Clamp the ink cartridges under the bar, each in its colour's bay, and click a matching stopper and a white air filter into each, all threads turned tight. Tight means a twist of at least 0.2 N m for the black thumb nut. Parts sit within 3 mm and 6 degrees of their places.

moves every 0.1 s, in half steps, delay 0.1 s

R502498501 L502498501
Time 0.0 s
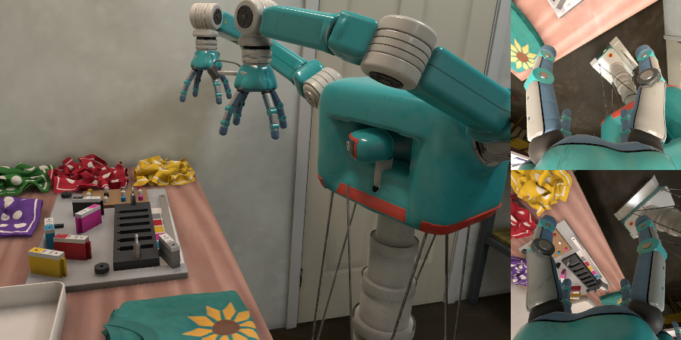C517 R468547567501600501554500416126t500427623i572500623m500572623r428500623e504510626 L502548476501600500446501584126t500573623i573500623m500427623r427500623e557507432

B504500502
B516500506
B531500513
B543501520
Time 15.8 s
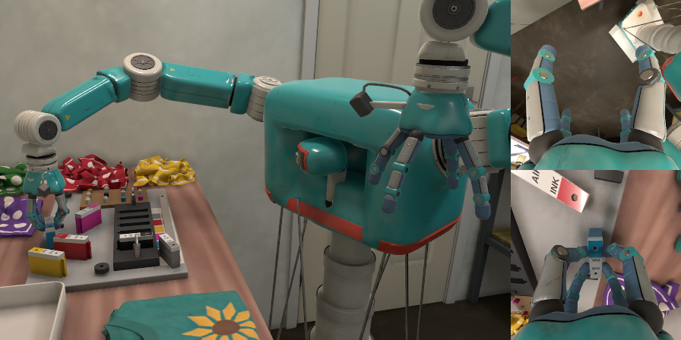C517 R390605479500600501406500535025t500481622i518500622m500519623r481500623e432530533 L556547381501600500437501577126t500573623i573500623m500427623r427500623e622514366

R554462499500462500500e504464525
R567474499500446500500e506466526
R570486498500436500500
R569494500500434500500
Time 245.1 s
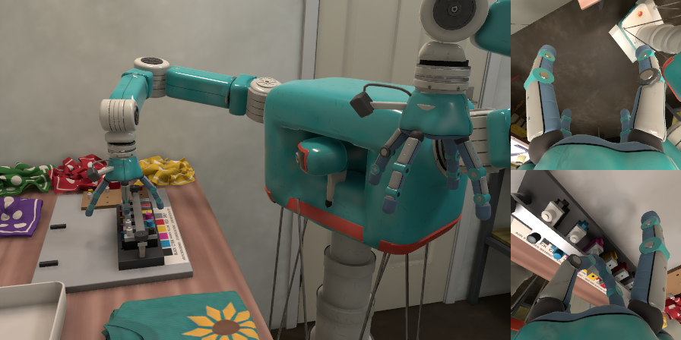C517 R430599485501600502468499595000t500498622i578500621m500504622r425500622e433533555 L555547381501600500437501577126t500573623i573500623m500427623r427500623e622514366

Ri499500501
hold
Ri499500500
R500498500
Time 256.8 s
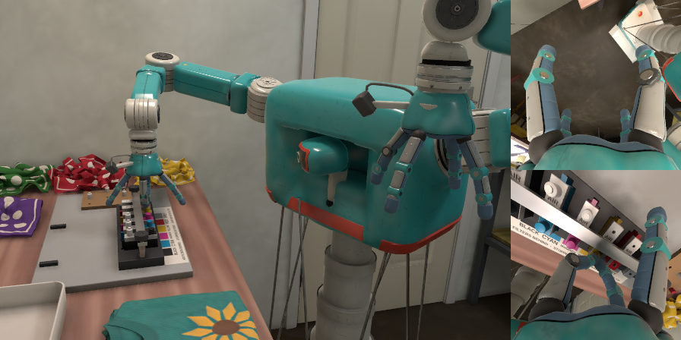C517 R438601498499600500490500599000t500497620i584500618m500503620r416500617e437531568 L556547381501600500437500577126t500573623i573500623m500427623r427500623e622514366

Rt500500503
Rt500507495i502500498m500487492r498500498
R500534510t500519485i498500502m500471476r502500502
R500522507t500527475i495500504m500463460r505500504
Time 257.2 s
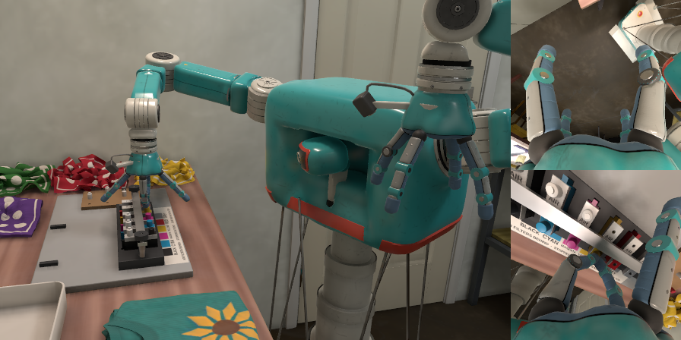C517 R438600498499600500490500599000t500497622i595500610m500504622r405500610e437530568 L556547381501600500437500577126t500573623i573500623m500427623r427500623e622514366

R502500504501500498500t500527477i495500504m500463462r505500504
R502488504i495500504r505500504
R502488501i495500504m500463461r505500504
Ri494500504r506500504
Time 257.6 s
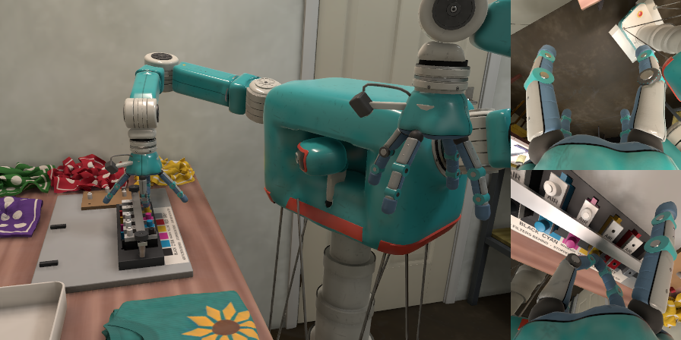C517 R438600499500600500490500599000t500497621i590500614m500504622r410500614e437530569 L555547381501600500437501577126t500573623i573500623m500427623r427500623e622514366

Ri496500503
Ri497500502
Ri497500502r504500502
R502496501i499500501r504500502
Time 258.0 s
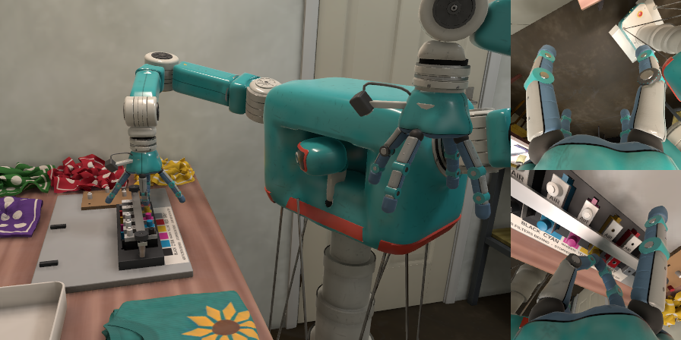C517 R438599498500600500490500599000t500498621i585500617m500504622r416500618e437530568 L556547381501600500437501577126t500573623i573500623m500427623r427500623e622514366

R500492503t500525478m500464462
R499480504t500514488i504500497m500475478r496500498
R493470517t500496498i509500493m500499495r489500493
R474474550t500484501m500514501r486500490
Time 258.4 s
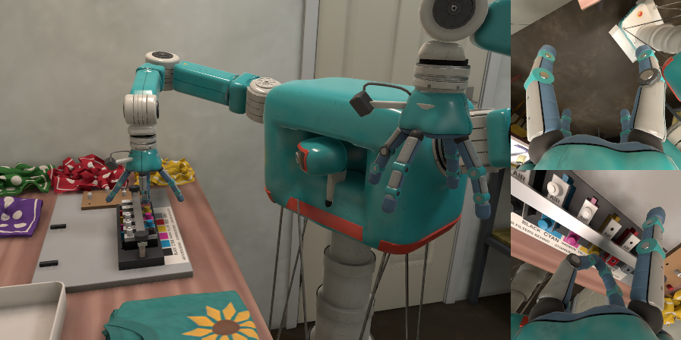C517 R438598499500600500490500599000t500497621i584500618m500504622r418500619e437529569 L556547381501600500437501577126t500573623i573500623m500427623r427500623e622514366

R455484584t500486502i508500493m500516503
R445492601500502500500m500513504r494500495
R442496606i504500497
R444498607500502500500
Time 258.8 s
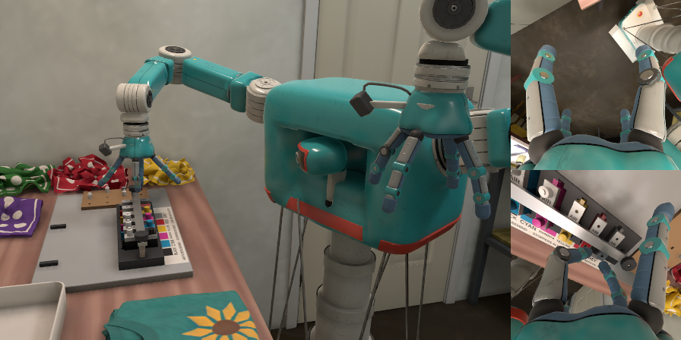C517 R430594514500600500490500600021t500482623i590500614m500516623r405500610e445526583 L556547381501600500437501577126t500573623i573500623m500427623r427500623e622514366

R445502606t500501500i504500497m500501500r499500499
R444506603502502501500i503500497m500499500
R446516597502502501500i503500497m500499500
R460536574500502500500i503500497
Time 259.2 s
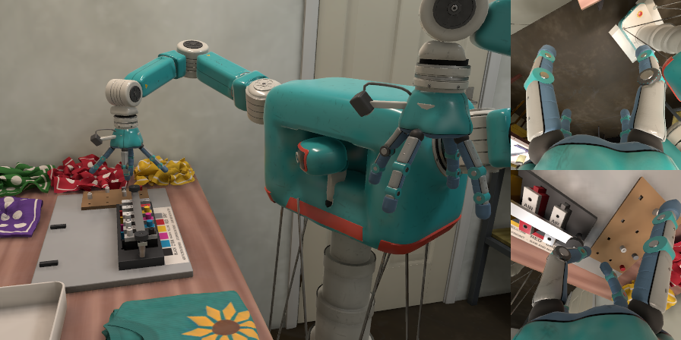C517 R418595537500600500492500600023t500482623i593500611m500518623r404500609e456522595 L556547381501600500437501577126t500573623i573500623m500427623r427500623e622514366

R474552550500502500500i502500498
R488548524
R497536508i502500498
R500520503i505500496
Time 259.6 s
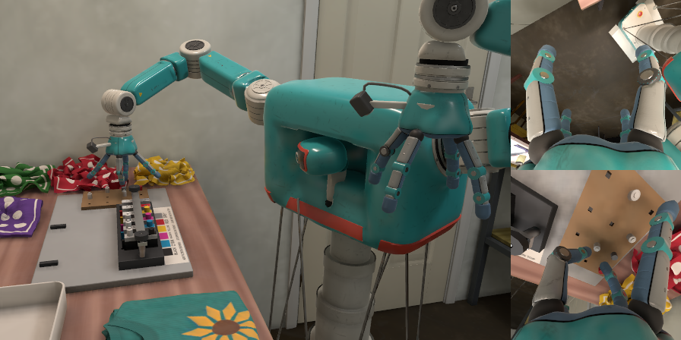C517 R412604549501600501493500600022t500482623i592500613m500518623r405500610e458523596 L556547381501600500437501577126t500573623i573500623m500427623r427500623e622514366

hold
hold
hold
hold
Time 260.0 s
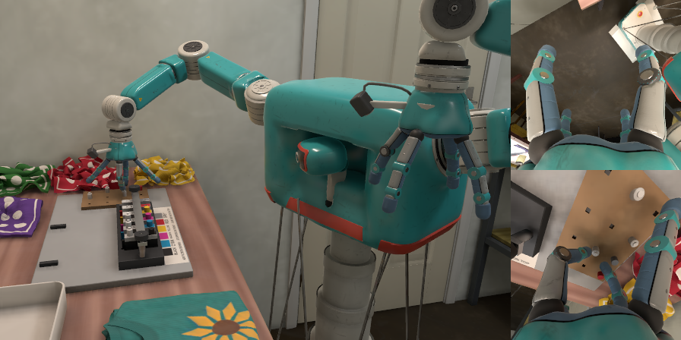C517 R412607549500600501493499600022t500482623i595500609m500517623r405500610e457523596 L556547381501600500437501577126t500573623i573500623m500427623r427500623e622514366

R500506500
R500516500
R500520500
R500518500
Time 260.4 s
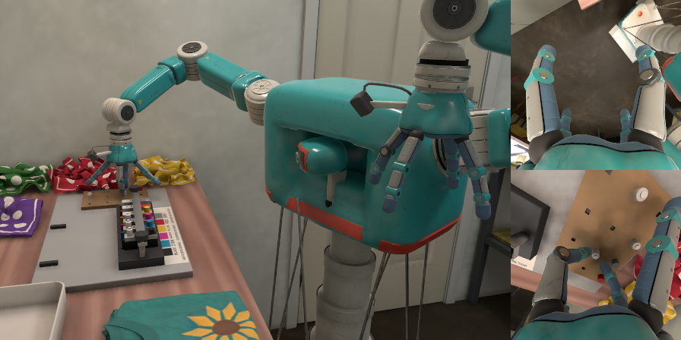C517 R411609549500600501493499600022t500482623i596500609m500517623r405500610e456524596 L556547381501600500437501577126t500573623i573500623m500427623r427500623e622514366

R503510500
hold
R502498501
hold
Rt500503501m500495500
R500498500499496502500t500504501m500494500
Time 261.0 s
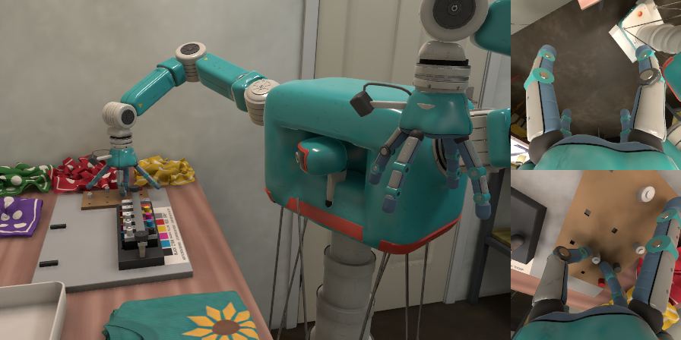C517 R412611549500600501493499600022t500482623i596500609m500517623r405500610e455525595 L556547381501600500437501577126t500573623i573500623m500427623r427500623e622514366

R500498500499494502500t500505500m500494500
R502498501500496500500t500506499m500494499
Rt500506499m500494499
Rt500501500m500498499
